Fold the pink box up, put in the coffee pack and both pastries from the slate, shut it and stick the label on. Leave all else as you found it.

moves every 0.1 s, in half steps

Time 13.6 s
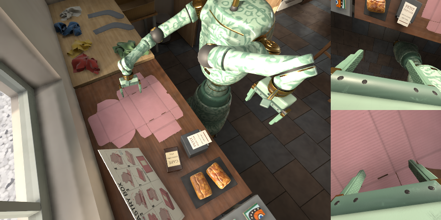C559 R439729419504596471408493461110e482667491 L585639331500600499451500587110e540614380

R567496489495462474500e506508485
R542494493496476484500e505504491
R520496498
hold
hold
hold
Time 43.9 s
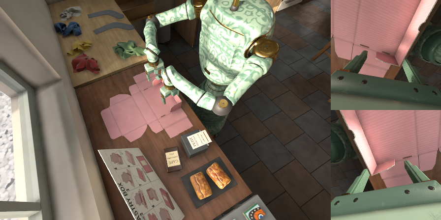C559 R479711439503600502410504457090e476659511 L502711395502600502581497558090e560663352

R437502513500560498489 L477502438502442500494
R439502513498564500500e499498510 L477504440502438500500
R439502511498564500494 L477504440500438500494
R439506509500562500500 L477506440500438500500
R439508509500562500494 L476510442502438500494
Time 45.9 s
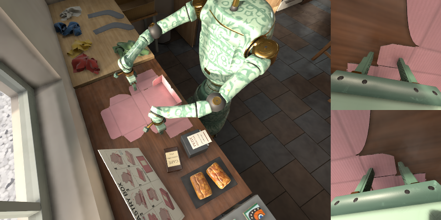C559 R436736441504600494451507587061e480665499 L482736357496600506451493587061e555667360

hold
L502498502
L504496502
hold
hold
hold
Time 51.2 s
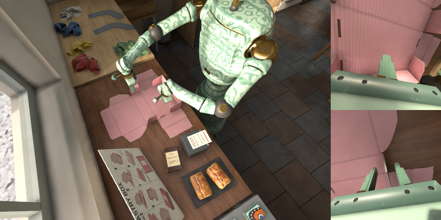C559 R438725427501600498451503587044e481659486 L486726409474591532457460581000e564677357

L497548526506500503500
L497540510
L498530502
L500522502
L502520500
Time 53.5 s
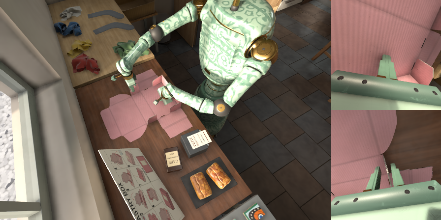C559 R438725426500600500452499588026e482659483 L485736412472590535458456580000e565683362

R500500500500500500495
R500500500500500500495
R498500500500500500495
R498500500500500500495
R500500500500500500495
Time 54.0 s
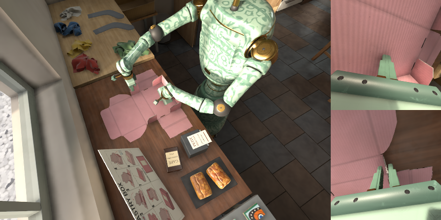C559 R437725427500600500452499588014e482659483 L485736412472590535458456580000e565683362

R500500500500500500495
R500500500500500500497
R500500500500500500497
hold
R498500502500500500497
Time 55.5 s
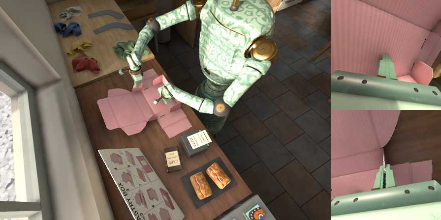C559 R445721431488599495453499588003e477659503 L486736413473590535458456580000e565683362

R559510528493498509500
R555524526495498509500
R549532525495498509500
R542538520495498509500
R534540514497498506500
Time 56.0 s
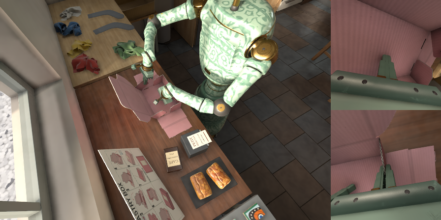C559 R459724438475596487453500588003e478663517 L486736413473589535458456580000e565683362

R521546506498498502500
R510554499
R501556494
R497552494
R498546496
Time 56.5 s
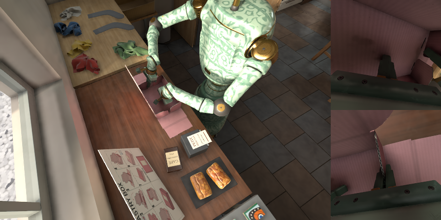C559 R462734439473595486453500588003e480668518 L485736413472589535458456580000e565683362

R498538498
R498526496
hold
hold
R496516496500498498490 L511470493
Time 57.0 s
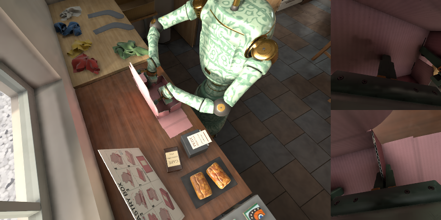C559 R462737439473595486452500588003e481669517 L485736413472590535458456580000e565683362

L518428484498500498500
L519398476492498505500
L523398471485496508500
L537416456479496510500
L552440438475494511500
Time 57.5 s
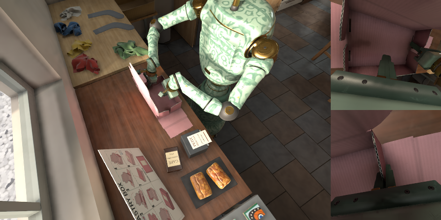C559 R462737438473595485452500588002e481669517 L493713404465591523458463583000e568672350

L562468423473494513500
L567488414473494513500
L571504412473492513500
L573510416473492513500
R498514500498500496500 L579520427473494513500
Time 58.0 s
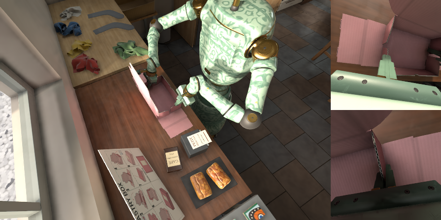C559 R462737438473595485452500588002e481669517 L512711383453588499457478587000e589668337

R498514500493500495500 L584532437471494513500
R500514500489500493500 L585544450473492513500
R500514500487500491500 L584550461475492513500
R500514500487500491500 L577552469475494513500
R500512500489500493500 L567552473477494513500
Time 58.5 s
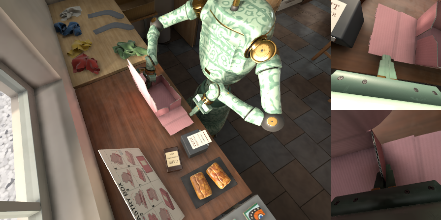C559 R462736438479595476452511587002e482670522 L533723372444579476454493588000e613670334

L544550479483494510500
R500514500 L521544486487496507500e517512508
R500514500498500498500 L507526493e502508504
L502508498
hold
hold
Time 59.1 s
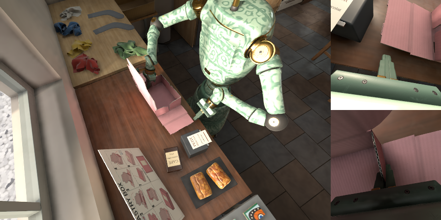C559 R462736438479594475452513587002e482670523 L538731369441574469452498588000e619673336

hold
hold
L496502498
hold
hold
L498500500
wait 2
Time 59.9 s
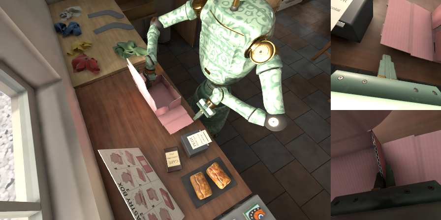C559 R462736438479594475452513587002e482670523 L537731369441574469452498588000e619673336

L474506487491498509500
L453510473486496516500
R500514500502500500500 L457504473489498513500
R500514500504500502500 L474494481
R500514500508500503500 L483482490500500498500
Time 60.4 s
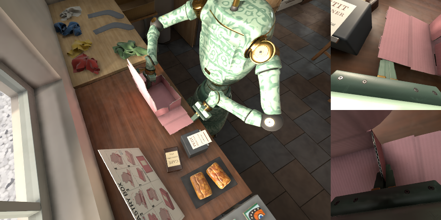C559 R462736438478595476452511587002e482670522 L530731364436567463451500587000e616676337

R500514500511500505500 L486470500503500494500
R500516500515498506500 L483460514505500491500
R500516502515498506500 L481454526505500491524e462496498
R500514502511498505500 L474444541505500489500e446502502
L472440553507500487537e431510510
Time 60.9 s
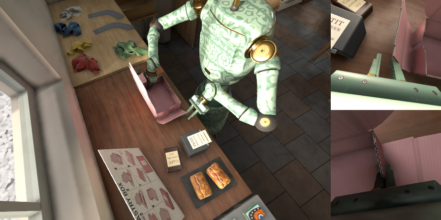C559 R461737438473595486453500588003e481670517 L525719370441574466450501587036e609674337

L467448564507500487500e418520521
L463460562507500487523e412522526
L454458519507500489500
L445452474507500491500
L437462455505500491500
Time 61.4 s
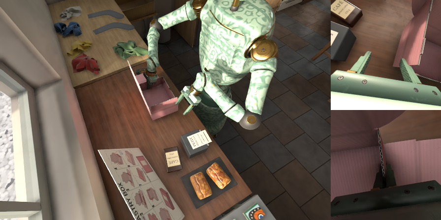C559 R462736437474595483453503588005e481670518 L514708374449581470451501587073e592674339

L432480467505500491500
L438494501505500493500
R501516506 L454502535508500495500
L464518556
L467536564506500497500
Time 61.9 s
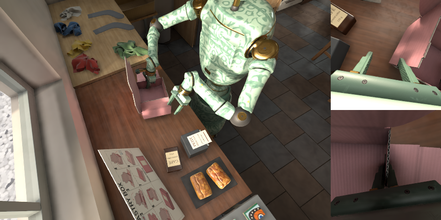C559 R460736440472595486454499589008e481669518 L502708376454584471450502587068e581673343

L470556558
L480564536
L494564515500500500500
L497558506
L498564502
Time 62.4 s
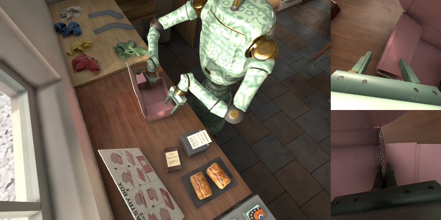C559 R461737439471595487454498589005e481670517 L498718383452583473450499587070e577680349

L500580502e505520511
R496504498500500500500 L494504499500500498500
hold
L494504499496500498497
R500504500502498500500 L500502500
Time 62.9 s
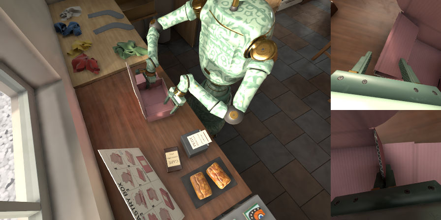C559 R460736439472595486455500589003e481670517 L497719383451583474451498587069e577680349

L502500500498500498500
hold
hold
L502500498
L502498496502504496500
L501498494503510490500
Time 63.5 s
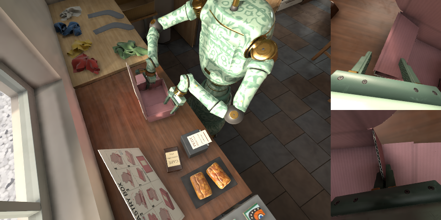C559 R460736439472595486455500589003e481670517 L497719383452584474451499587070e577680349

L499498492503512488500
R500504502 L499498490503512488500
L499498490503510488500
L499500490503512488500
L499500490503512488500
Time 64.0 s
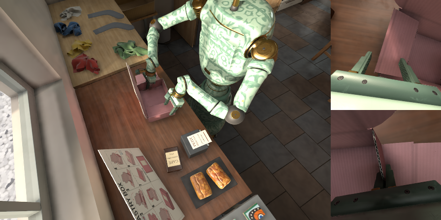C559 R460736438472595486455500589003e481670517 L497718381459590482461501592070e576676347

L499500490503512488500
L499502492503512488500
L499506494501508492500
L500510498
L500514498
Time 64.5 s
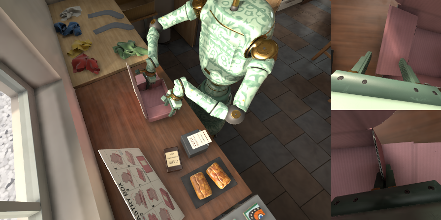C559 R460737439472595486455500589003e481670517 L497718379465593487469502595070e576674346

L500518498
L500520498
L500520498
L502520496
L502522496
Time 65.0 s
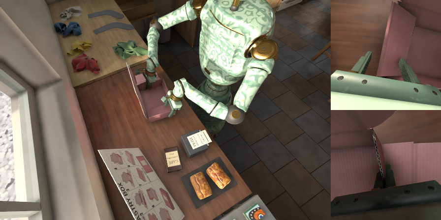C559 R460737439472595485455500589003e481670517 L497721380465593488469501595070e576675347

L502522496
R500500500500500500500 L500500498500500500500
L502496496498500498500
hold
hold
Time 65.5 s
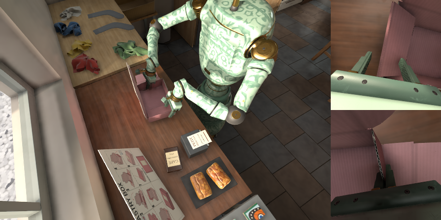C559 R460737439472595485455501589003e481670518 L497721379465593488469501595070e576675346

hold
hold
R500500500502500500511
L502504498498498498500
hold
hold
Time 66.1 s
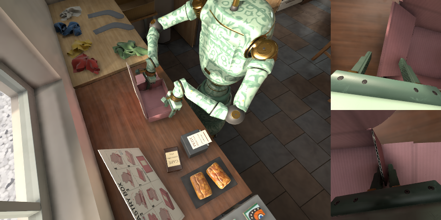C559 R460736439472595486455500589014e481670517 L497721379466593487469502595070e576675347

hold
R500496498
R500490498
hold
R500496500
R500500500500500500486
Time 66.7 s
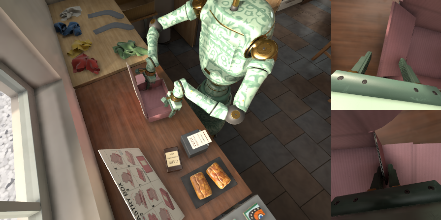C559 R460735438472595486455500589013e481669517 L497721379466593487469502595070e576675347

hold
hold
hold
hold
R502504500 L500498500504500504500
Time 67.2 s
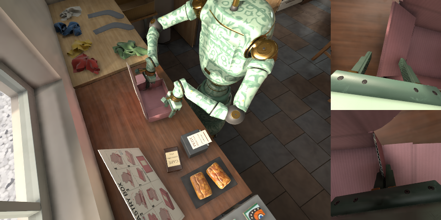C559 R460735438472595485455501589002e481669517 L497721379466593487469501595070e576675347

R502508500 L500494500513498507500
R502514500 L500494500513498505500
R500518502502498500500 L500496500506498501486
R500518502 L497500506
L495500513500500500473
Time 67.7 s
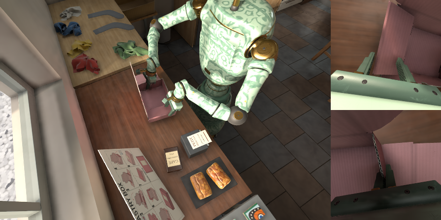C559 R460736438470594485454500589003e481670518 L497720380463593494468494594045e578676346

L494502515
L494502515
R498512500 L495500511
hold
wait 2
L498502500
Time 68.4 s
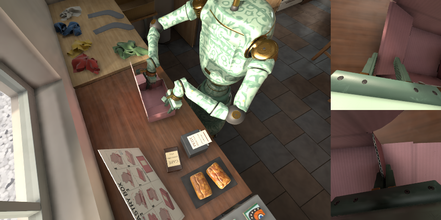C559 R460736438471594485454500589002e481670517 L496720382463593493468494594042e576676347

L498506502
L498510502
L498514502498500500500
L498516500
L498514500496502498500
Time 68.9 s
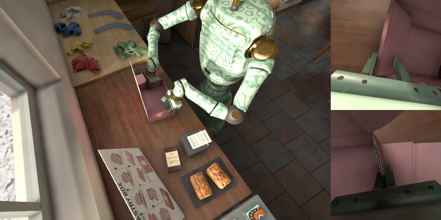C559 R460736438471594485454500589002e481670517 L496722383463592492468495595042e576677348

L500514498496502498500
L498514498496502498500
L498514500
L498508500498500498500
hold
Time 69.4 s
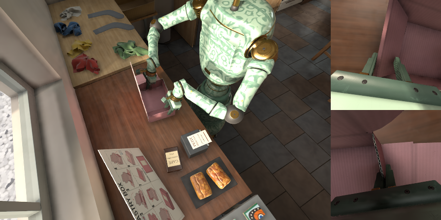C559 R460736438471594485454500589002e481670517 L496725383464593490469498595042e576678349

L498502500500500500500
hold
hold
L499516494496500498512
L501532490494500497524
L500538486
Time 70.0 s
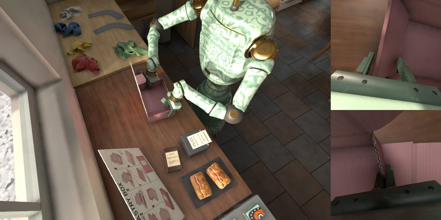C559 R460736438471594485454500589002e481670517 L496728382465593487469501595067e576679349

L502532486498500500500
L504522485
L503512488500500500460
L501504490500500500460
L501502492500500500460
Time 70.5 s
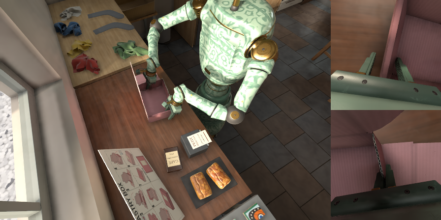C559 R460736438471594485454500589002e481670517 L497732379465593487469501595050e578681349

L501500494498500500465
L501498494
hold
hold
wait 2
R498508500502496498500 L515500506498492498500
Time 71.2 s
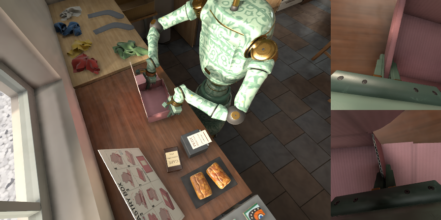C559 R460736438471595485454500589002e481670517 L497732378464592487469501595009e579680349

R500504498502492496500 L528500519500484498500
R500504500502494496500 L535500528500482498500
L535500528500482498500
L533500529500482498500
R498504502502500498527 L533500527500484498500
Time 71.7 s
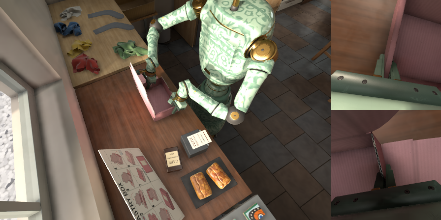C559 R460736437473595484450501587002e481670517 L505732385466592482455501589009e580683350

R498500502 L522500516500490498500
R500496500502502500540 L509500505
R502494498500502500540
R504500496500500500526
R502508498
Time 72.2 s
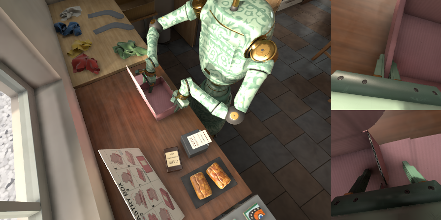C559 R460736437474595485450500587084e481669517 L507732387468593481451501587009e580684351

R502514500 L500500502500500500513
R500514500 L500500504
R500518500 L496500502
L485500496498500500500
L474498487496500502500
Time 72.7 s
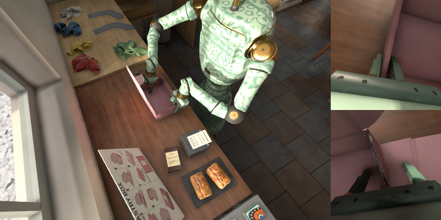C559 R460737437473595485450500587084e481670516 L507732387467592480451501587022e580684352

R500518502 L464498480495500507500
L459500476493500511500
L463502478490500517500
L472502483488500521500
L485504488492500515500
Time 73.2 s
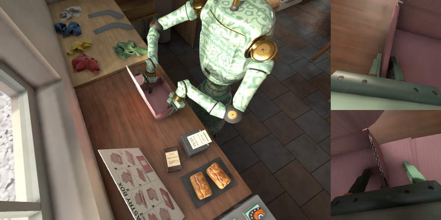C559 R460737437473595485450500587084e481670516 L498732382457586474451502587022e579685353

L495502490497500506478
hold
L500500498
L502500496
L501500494
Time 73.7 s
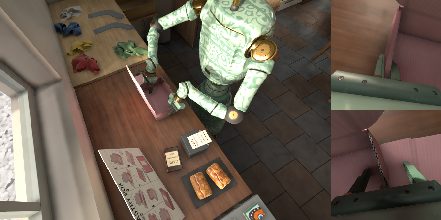C559 R460737437473595485450500587084e481670516 L498732381454585473451501587009e580685352

hold
L501500494
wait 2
L502504496496500498506
L500508498
L500518498496500498500
L500526498e496502504
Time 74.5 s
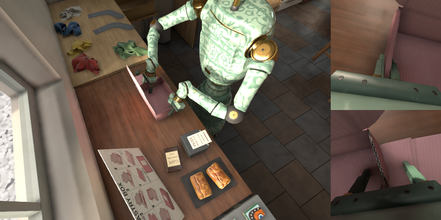C559 R460737437473595484450500587084e481670516 L497733381454585473452502588009e580685352

L502532498498500498506
L502534498496500498500
L500534498
L500528498496500500500
L500514496498500504500
